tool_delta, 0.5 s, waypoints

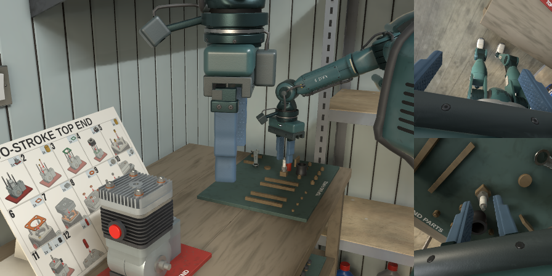R 238 447 1257, 0 100 1, -55 0 83, 30. L 28 157 465, 0 100 0, 17 0 99, 110. Base. Camera 516, 0 29 96, 100 0 0

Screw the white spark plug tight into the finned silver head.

R501499529500501500500 L500500500 B500500500
